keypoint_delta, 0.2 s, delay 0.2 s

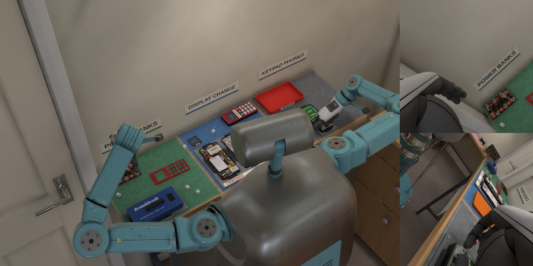R 418 1530 1394, -15 98 17, -88 -5 -46, 5, tips 19 32 106, 19 60 108, 7 44 64. L -272 1227 1014, 0 100 0, 53 0 -85, 96, tips 15 12 123, 21 -106 124, 4 -106 125. Base. Camera 1551, -3 74 67, 100 4 0

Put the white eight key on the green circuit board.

R490483501497501497504501502t499501501i500501500m500499509 L500500500 B500500500
